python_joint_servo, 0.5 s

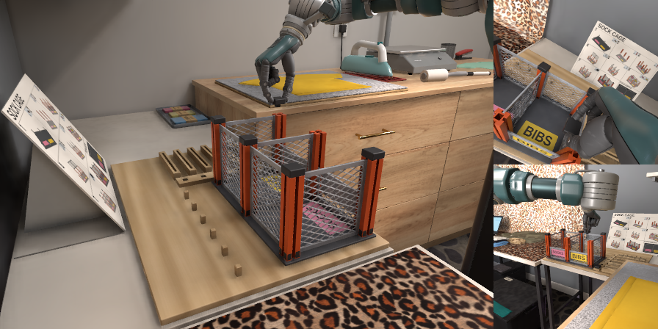R joints 59 79 -62 116 64 -56 53, 517 -289 222, 2 20 -98, 99 -12 0, 11, tips 15 29 124, 15 65 125, 7 45 63, -10 43 56, -22 42 51. Torso joints 669. Base. Camera 1011 380 401, -48 -79 -39, -85 52 -1
arm.servo_j([1.029, 1.385, -1.089, 2.028, 1.110, -0.982, 0.917])
arm.gripper.move(0.011)
arm.move_thumb(0.015, 0.029, 0.124)
arm.move_index(0.015, 0.065, 0.125)
arm.move_middle(0.007, 0.045, 0.063)
arm.move_ring(-0.010, 0.043, 0.056)
arm.move_little(-0.022, 0.042, 0.051)
torso.move(0.669)
base.move(0.000, 0.000, 0.000)

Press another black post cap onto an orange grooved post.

arm.servo_j([1.082, 1.158, -1.154, 2.186, 0.878, -1.210, 1.245])
arm.gripper.move(0.000)
arm.move_thumb(0.019, 0.059, 0.112)
arm.move_index(0.021, 0.036, 0.112)
arm.move_middle(0.007, 0.045, 0.062)
arm.move_ring(-0.011, 0.042, 0.057)
arm.move_little(-0.022, 0.042, 0.050)
